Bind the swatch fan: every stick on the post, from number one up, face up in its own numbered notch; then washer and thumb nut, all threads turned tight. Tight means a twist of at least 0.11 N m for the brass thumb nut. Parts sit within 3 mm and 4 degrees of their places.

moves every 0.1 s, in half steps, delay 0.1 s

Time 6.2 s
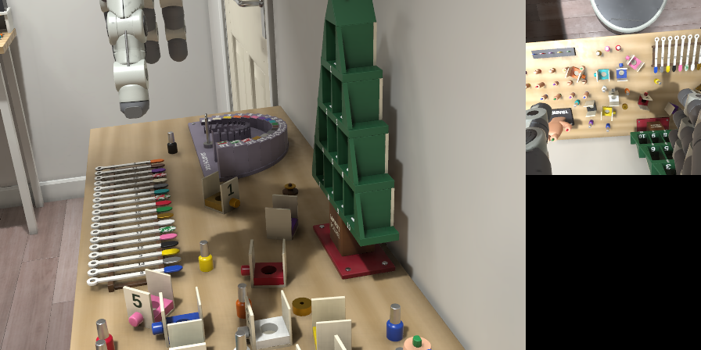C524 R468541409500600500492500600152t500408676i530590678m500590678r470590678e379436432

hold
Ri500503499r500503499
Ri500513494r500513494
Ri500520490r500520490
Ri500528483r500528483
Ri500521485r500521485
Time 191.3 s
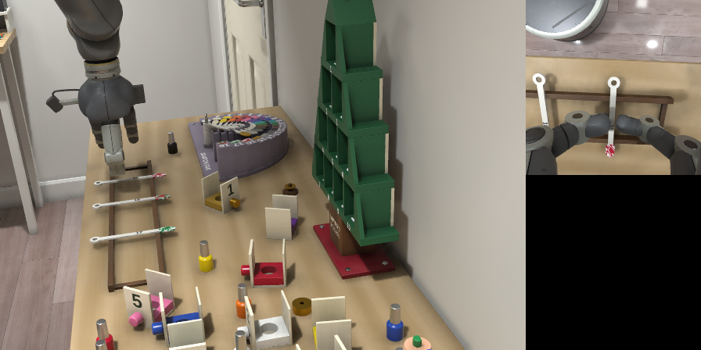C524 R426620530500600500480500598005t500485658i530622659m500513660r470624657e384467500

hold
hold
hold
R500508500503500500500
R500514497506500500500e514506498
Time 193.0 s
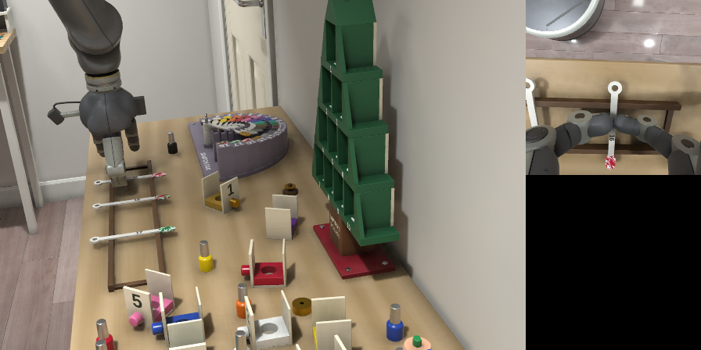C524 R426624530500600502481498598001t500486658i530621661m500511660r470624658e387468500

R500470500m500499500r500499501
R500472500
Ri500502498r500499501
R500498500r500499500
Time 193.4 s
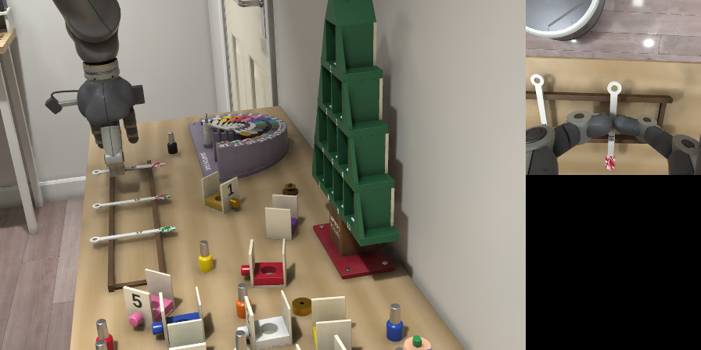C524 R426618530500600503481497598001t500486658i530620662m500511660r470622659e385465498

hold
Rr500499500
R503488500500502500500t500502499i500502498m500496498r500497503
R508468506500506500500i500500499r500496504
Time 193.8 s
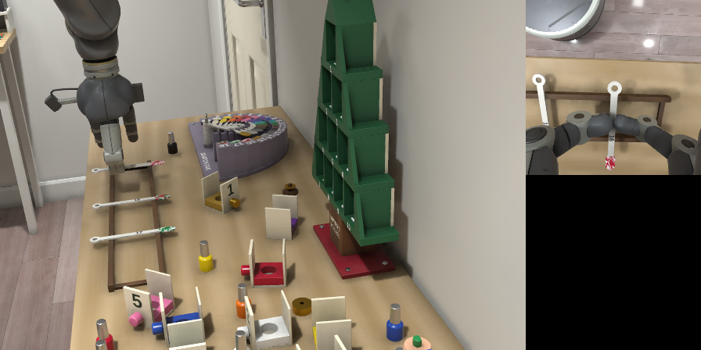C524 R426618530500600502481498598001t500486658i530618663m500511660r470620660e384464497

R523444516500516500500i500499501r500493505
R541424530500530500500r500494505
R561430545499544501500i500501499r500494504
R579456558499556501500r500495503
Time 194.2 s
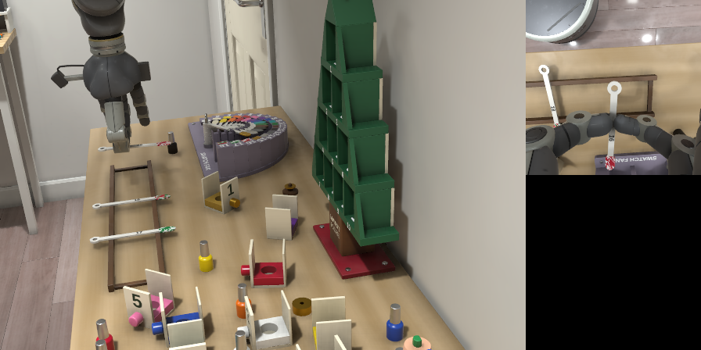C524 R433605535500600503499497600001t500486658i530615665m500511660r470614666e380461496

R587482564497564500500i500499501r500498501e510560551
R591496565497566500500i500497502r500497502e519574556
R590500567500564500500r500496502e529582549
R590502564500564500500
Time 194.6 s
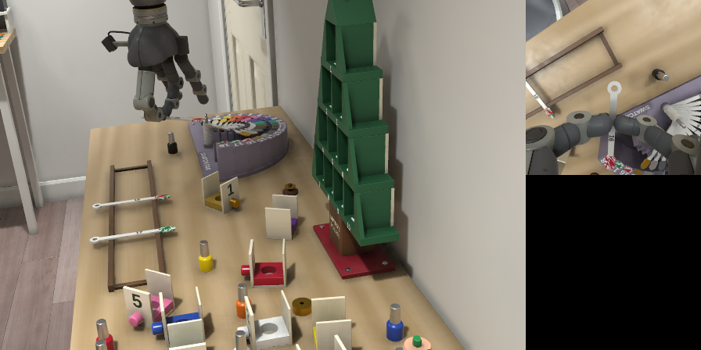C524 R452600549500600500546500589001t500486658i530613667m500511660r470609669e384477508

R580508557500558500500i500498501
R564516545501546499500i500497502
R544522530501530499500
R523524516503516500500i500497502
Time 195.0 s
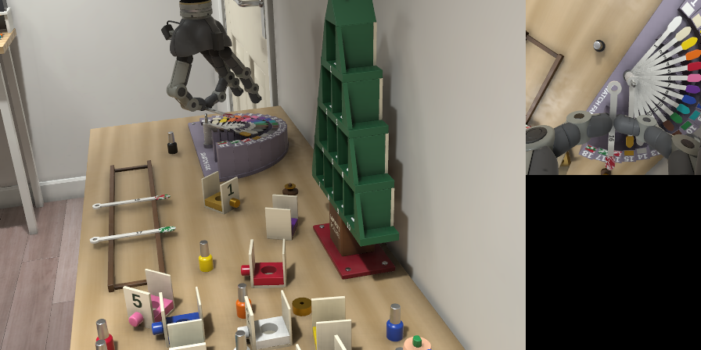C524 R467602560500600499575501566001t500486658i530610668m500510660r470605671e391491512

R510524505
R503520500
R500514500501500499500
R500512500
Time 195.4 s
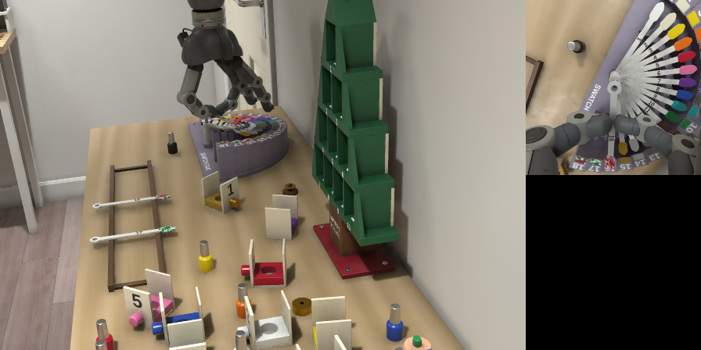C524 R470607562499600500580501560001t500486658i530608670m500510660r470606671e395498513

R500510500
R500506500
R500504500
hold
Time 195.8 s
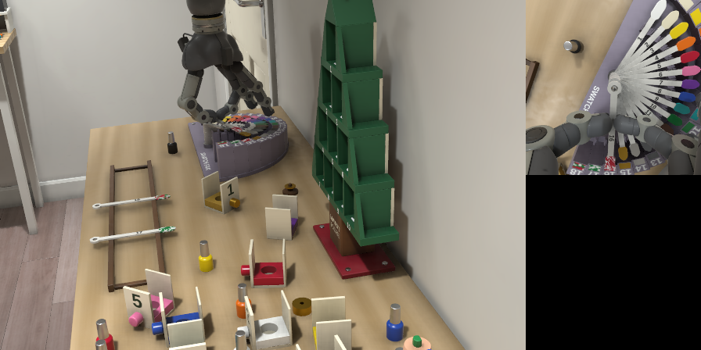C524 R470609562500600500580500560001t500486658i530608670m500510660r470606671e395499513

hold
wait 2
R501502499
hold
R500504500
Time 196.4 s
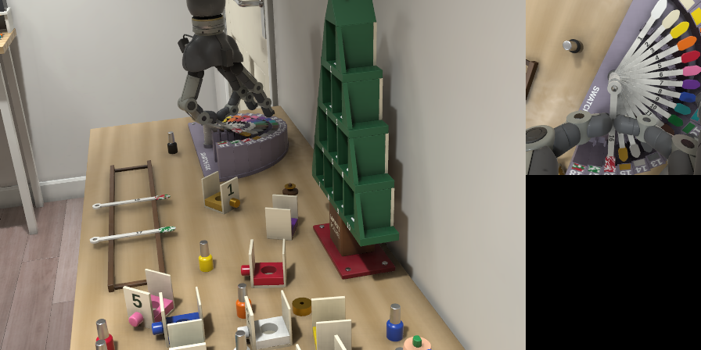C524 R470610562500600500580500560001t500486658i530608670m500510660r470605671e395499513

hold
R500504500
R500504500
R500504500
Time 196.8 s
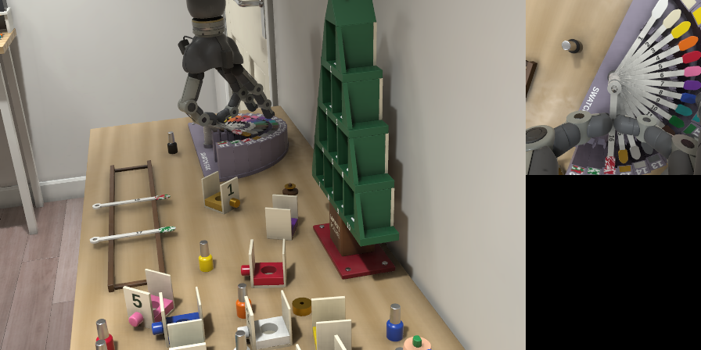C524 R470611562500600500580500560001t500486658i530608670m500510660r470605671e395499514

hold
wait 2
R501502499
R501506499
R500508500
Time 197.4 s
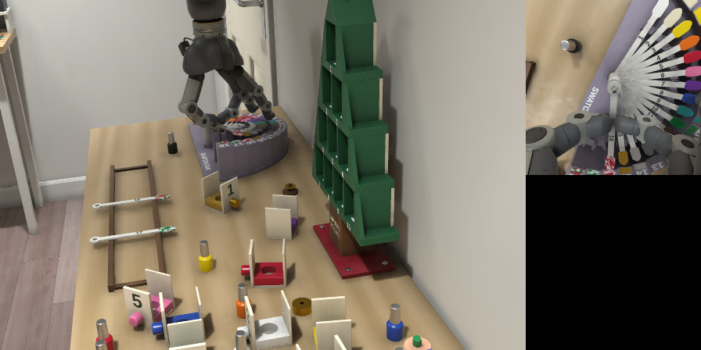C524 R470612562500600500580500560001t500486658i530608670m500510660r470605671e395500514

R500506500
hold
hold
Rm500497498
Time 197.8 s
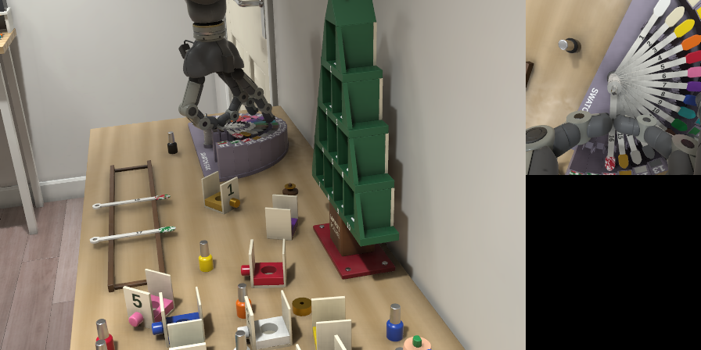C524 R470613562500600500580500560001t500486658i530608670m500511660r470605671e395501514

Rt500501500m500499500
R500500500500502500500t500499500m500501500
R500496500t500497500m500502500
R500482500m500503500
R497464497t500499500i500507495r500508495
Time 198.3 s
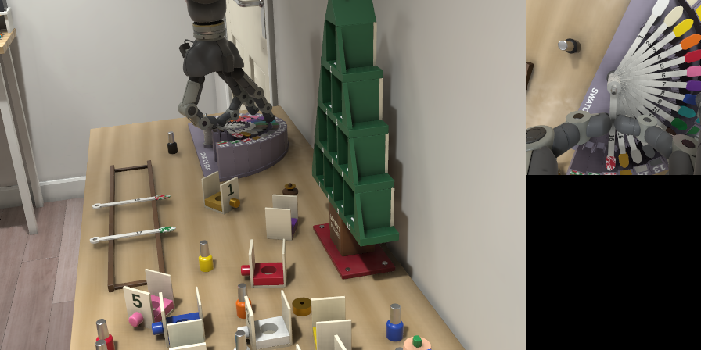C524 R470612562500600500581500559003t500485658i530608670m500512660r470605671e395500514

R493456487500496500500i500512491r500512492
R488460470500488500500i500513490r500514490
R479476443500478500500i500510492r500511492e475440485
R467492418500468500500i500506495r500508494
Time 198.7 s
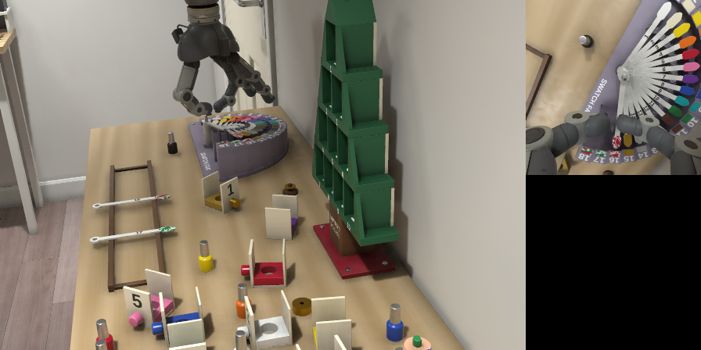C524 R468603557500600501576499564006t500484658i530619661m500513661r470618662e393492512

R460498398499460501500i500504497
R456498382497456500500
R455500378497456500500
R450500379499454501500
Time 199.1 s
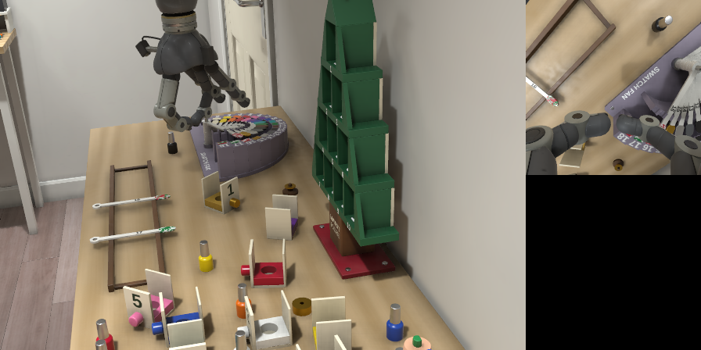C524 R458603530501600501549499587006t500485658i530625657m500514661r470624657e388470500

R452500378499454501500r500500499
R453500377499454501500e501442436
R453500380497454503500r500501499
R453502382497454503500r500503497
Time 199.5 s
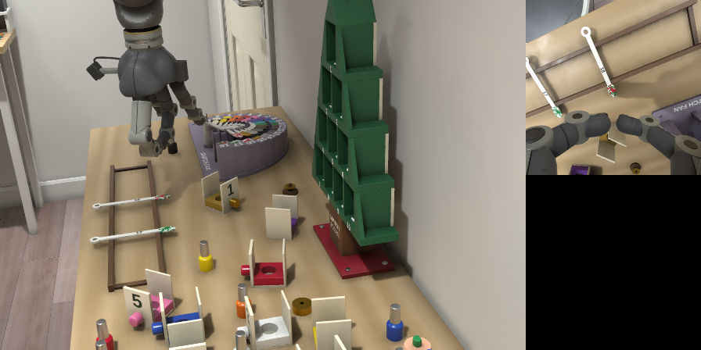C524 R447603503500600501515499599006t500485658i530625657m500514661r470621661e389456485

R456510385499458501500r500503497
R460524392499462501500r500505496
R469554420497470500500
R479578446497478500500
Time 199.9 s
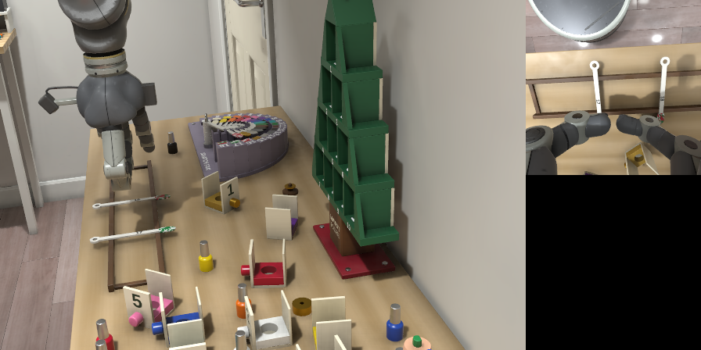C524 R438609481500600500485500599006t500485658i530625657m500513661r470622659e395452472

R490574471499488501500
R496552490r500502498
R499526499
hold
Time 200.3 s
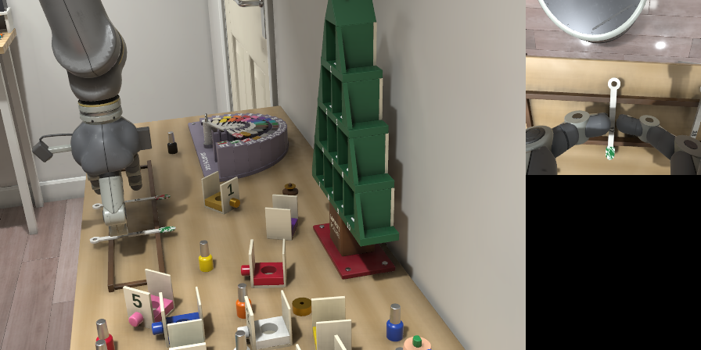C524 R437621477500600500480500598006t500485658i530625657m500513661r470623658e405458471

hold
hold
R499508499503500500500r500503497
R499516499506500500500
R500514497
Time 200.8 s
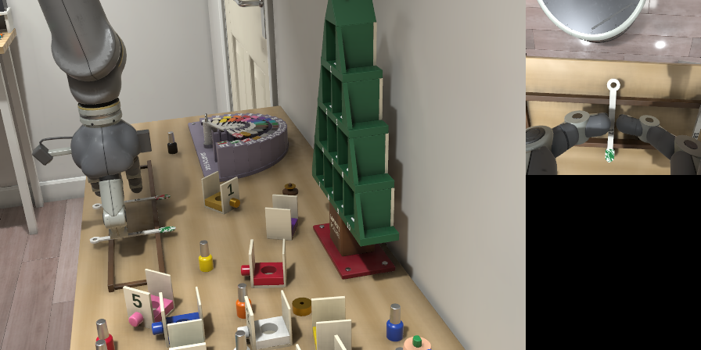C524 R437623477500600501480499598006t500485658i530625657m500513661r470623659e408460469

R501510499
hold
hold
hold
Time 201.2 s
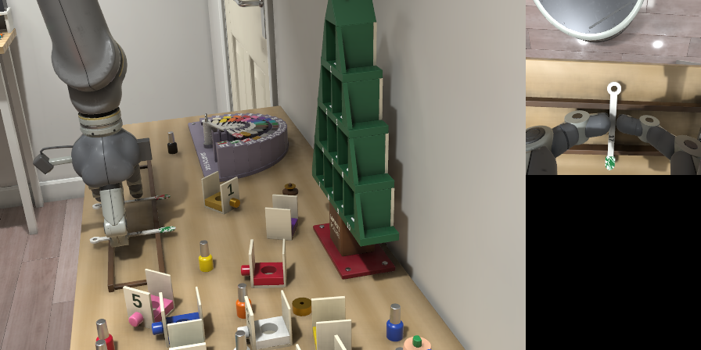C524 R437625477500600502480498598006t500485658i530625657m500514661r470622659e410461468

hold
Rt500504500m500495499r500502498
Rt500505500m500494499
hold
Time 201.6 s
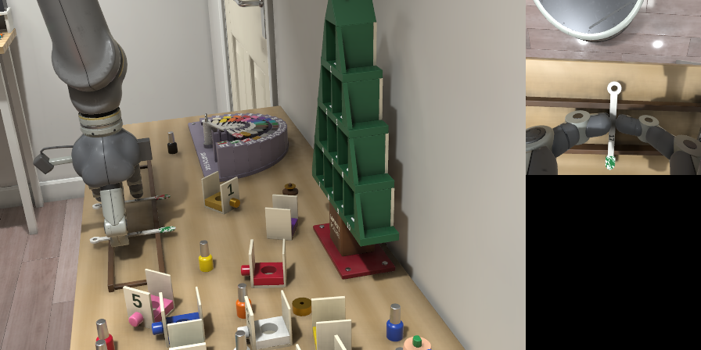C524 R437624477500600502480498598001t500487658i530625657m500511660r470622660e410461468

Rt500500499m500499499
Ri500499501r500502498
R500494500i500498502r500501499
R500486500
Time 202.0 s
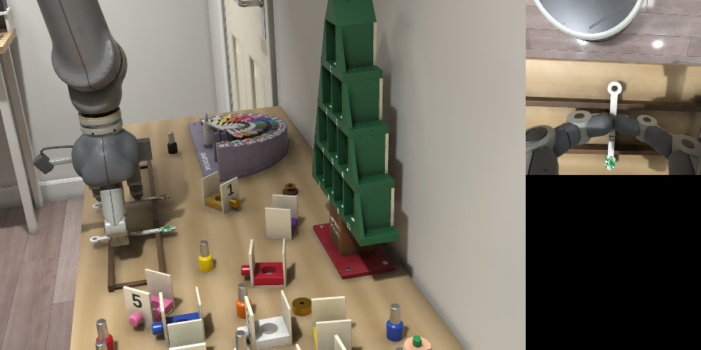C524 R437624477500600502480498598001t500486658i530624658m500511660r470620661e409460468

R500474500
R500468500i500499501r500502498
R499478501
Rr500502498
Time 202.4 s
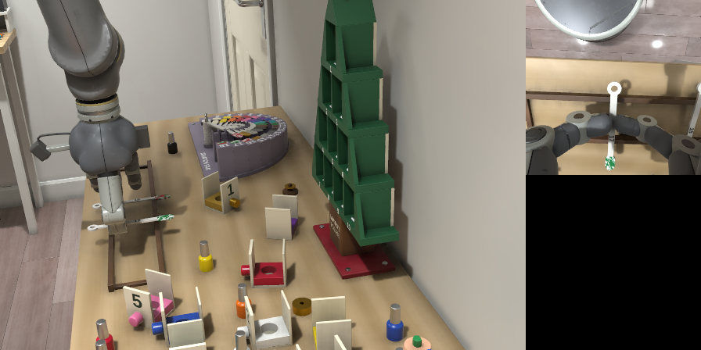C524 R437618477500600502480498598001t500486657i530622659m500511660r470619662e405456467

hold
hold
R503478506501504501500t500501500m500498499
R508454517501508501500t500502499i500497502m500497498r500502499e457474513
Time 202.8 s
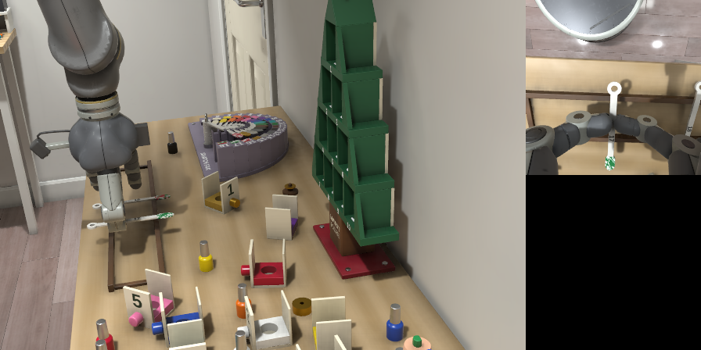C524 R437618477499600502480498598001t500486657i530622659m500511660r470617663e405456468

R517430542500518500500i500495504m500496498r500499500e432470530
R524422570497530500500i500495504r500498501e425474537
R534442595497540500500i500492506r500495504e446498553
R541470609497548500500r500492505e468524571
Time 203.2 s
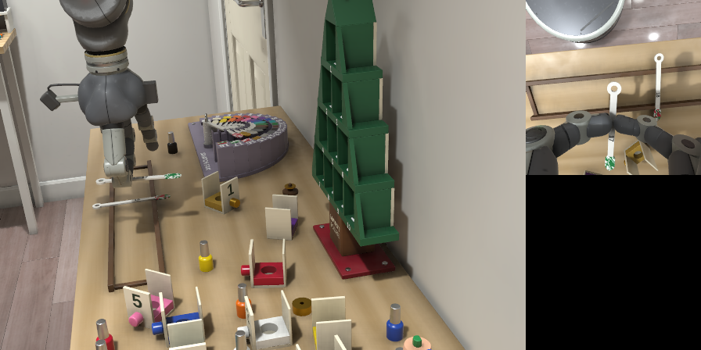C524 R442602491500600503502497600001t500486658i530616664m500510660r470616664e390451475

R547490618499552501500r500493505e482542580
R545498622500554500500i500496502r500497502
R544500620500552500500i500497502r500496502
R545502619499552499500i500497502r500497501
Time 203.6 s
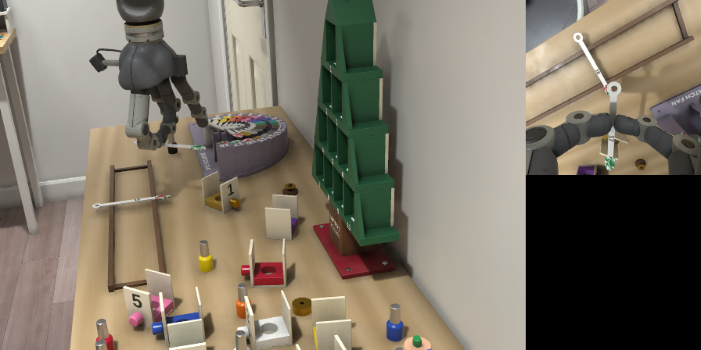C524 R451601514500600501538499593001t500486658i530610669m500510660r470610669e387458489

R547502618499552499500i500496502r500497501
R545500619501552499500
R544500618501552499500
R543502610501548499500e512586551
